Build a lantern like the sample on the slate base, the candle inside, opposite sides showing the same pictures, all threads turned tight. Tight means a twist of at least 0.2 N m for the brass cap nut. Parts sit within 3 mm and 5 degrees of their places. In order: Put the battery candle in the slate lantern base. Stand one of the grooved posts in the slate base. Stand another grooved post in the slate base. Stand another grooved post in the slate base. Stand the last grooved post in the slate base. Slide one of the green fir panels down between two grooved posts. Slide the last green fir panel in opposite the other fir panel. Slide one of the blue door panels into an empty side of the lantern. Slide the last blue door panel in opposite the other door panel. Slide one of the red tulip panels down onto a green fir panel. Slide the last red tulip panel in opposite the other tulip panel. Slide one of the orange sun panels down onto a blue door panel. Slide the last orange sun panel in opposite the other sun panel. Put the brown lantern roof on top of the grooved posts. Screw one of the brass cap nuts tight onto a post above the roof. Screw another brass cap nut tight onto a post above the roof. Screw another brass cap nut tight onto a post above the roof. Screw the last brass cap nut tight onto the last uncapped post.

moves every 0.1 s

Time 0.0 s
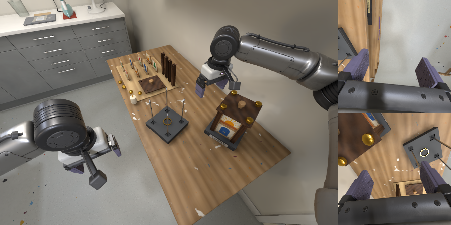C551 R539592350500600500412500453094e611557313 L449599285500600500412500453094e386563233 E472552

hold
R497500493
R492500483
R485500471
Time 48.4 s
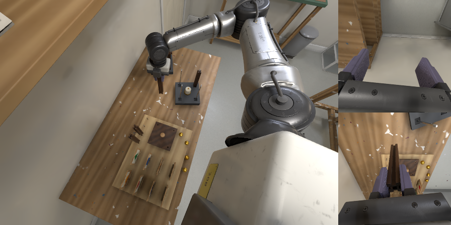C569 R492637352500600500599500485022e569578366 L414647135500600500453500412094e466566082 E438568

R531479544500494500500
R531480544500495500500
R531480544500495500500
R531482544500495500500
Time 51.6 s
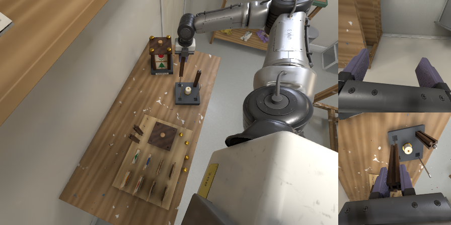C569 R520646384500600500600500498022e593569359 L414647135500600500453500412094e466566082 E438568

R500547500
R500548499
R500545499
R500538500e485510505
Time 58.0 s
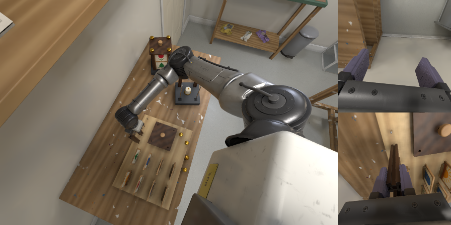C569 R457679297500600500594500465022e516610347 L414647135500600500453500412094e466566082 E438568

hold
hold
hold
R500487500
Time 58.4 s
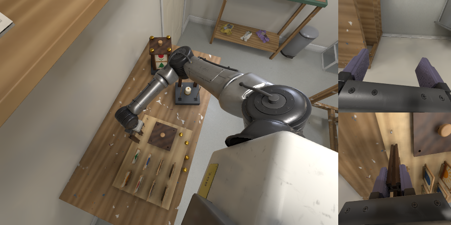C569 R457679297500600500594500465022e516610347 L414647135500600500453500412094e466566082 E438568

R500473500
R501466502e499482509
R504468503e501481510
R515468510500498499500
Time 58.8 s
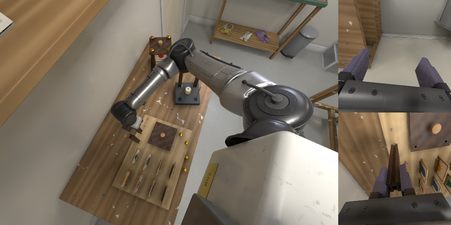C569 R457667297500600500594500465022e517604351 L414647135500600500453500412094e466566082 E438568

R526469518500496499500
R536470525500495500500
R540472528500495500500
R542474529500495500500
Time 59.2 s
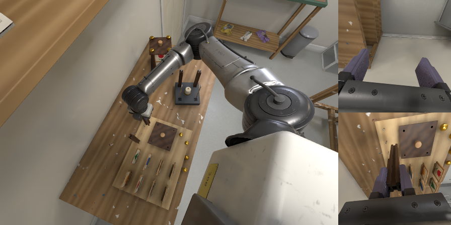C569 R473654308500600500596500472022e531595360 L414647135500600500453500412094e466566082 E438568

R542475530500495499500
R543476530500495499500
R543478530500495500500
R543479530500496500500
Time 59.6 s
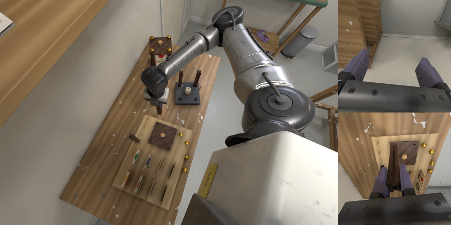C569 R488645319500600500598500478022e554585366 L414647135500600500453500412094e466566082 E438568

R543479531500496500500
R544479531500495499500
R544480531500495499500
R544481531500495500500
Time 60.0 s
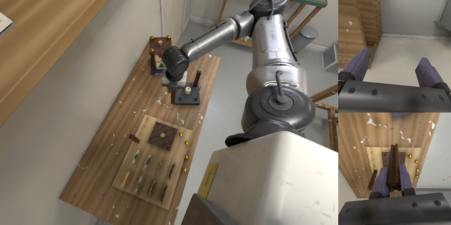C569 R509635333500600500599500486022e580574364 L414647135500600500453500412094e466566082 E438568

R544482531500495500500
R545482531500495500500
R545483531500495500500e555480470
R545484531500495500500
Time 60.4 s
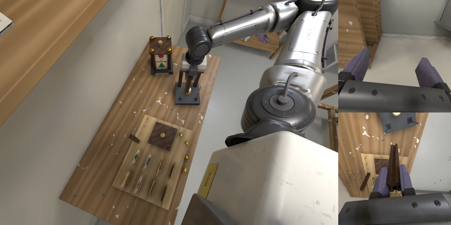C569 R528628346500600500600500493022e604564353 L414647135500600500453500412094e466566082 E438568

R543487530500496500500
R536492526500496499500
R527498520500497499500
R515500511
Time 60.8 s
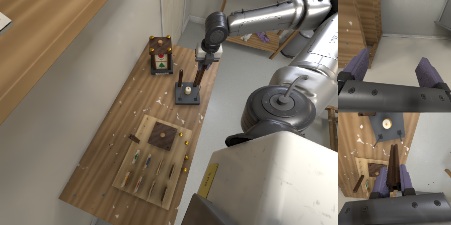C569 R541625356500600500600500498022e618558342 L414647135500600500453500412094e466566082 E438568

hold
hold
hold
hold
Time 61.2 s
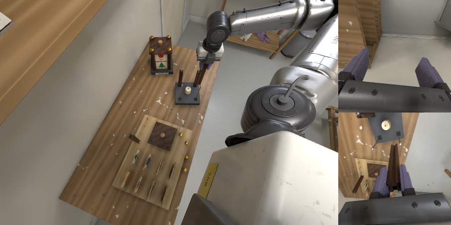C569 R542625356500600500600500498022e619557341 L414647135500600500453500412094e466566082 E438568

R506501500e506502495
R513503500
R514505500
R511506500
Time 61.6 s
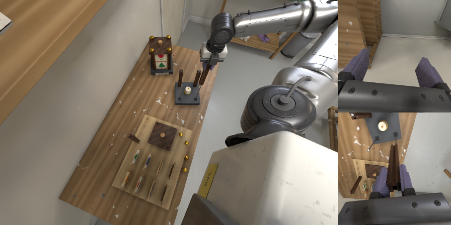C569 R546626356500600500600500498022e622557338 L414647135500600500453500412094e466566082 E438568

R505505500
R502505500
R500506500
R500506500
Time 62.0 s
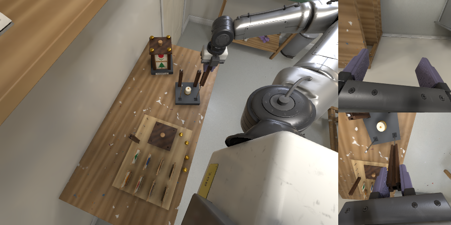C569 R547629356500600500600500498022e622557338 L414647135500600500453500412094e466566082 E438568

hold
R500501500
hold
hold
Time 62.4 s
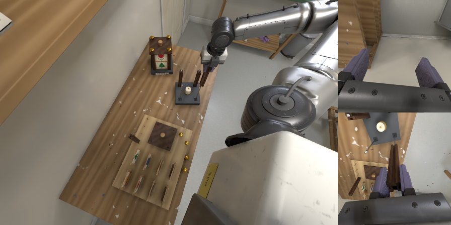C569 R547629356500600500600500498022e622557338 L414647135500600500453500412094e466566082 E438568

R502503498501500501500
R503505497502500502500
R503508497
R501510499
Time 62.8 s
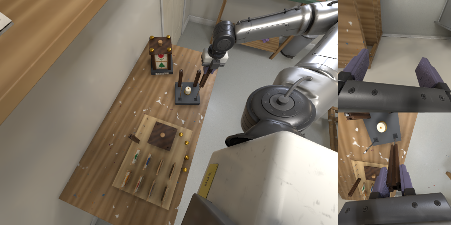C569 R548631355498600502600502498022e623556337 L414647135500600500453500412094e466566082 E438568

R499514501499500499500
R497519503498500498500
R498528503
R499536501e486509514
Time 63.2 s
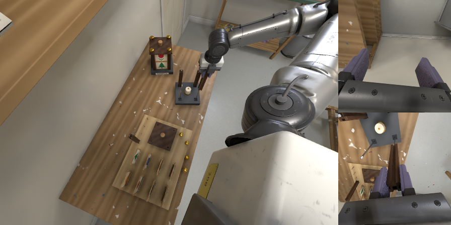C569 R547639356500600500600500498022e619558341 L414647135500600500453500412094e466566082 E438568

R500544500e486510515
R499547500e482514517
R500548500e479514518
R500544500
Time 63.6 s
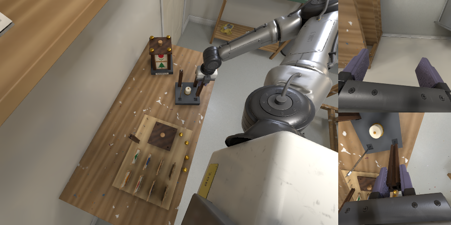C569 R547659356500600500600500498022e612563348 L414647135500600500453500412094e466566082 E438568

R501538499
R501530499
R501521499
R501515499499500500500
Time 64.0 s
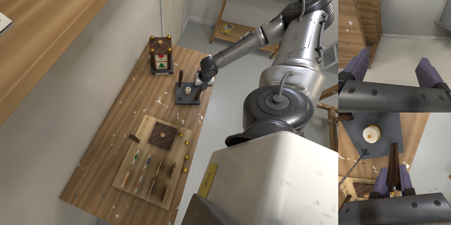C569 R547673355500600500600500498022e604567353 L414647135500600500453500412094e466566082 E438568

R501511499
R500508499
R500505499
hold
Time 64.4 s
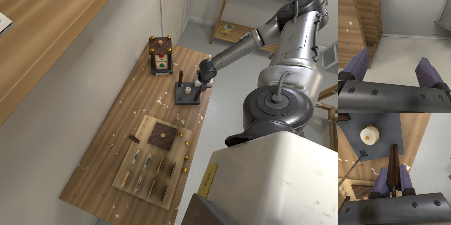C569 R547676355500600500600500498022e602569355 L414647135500600500453500412094e466566082 E438568

hold
R500500499500500500516
hold
hold
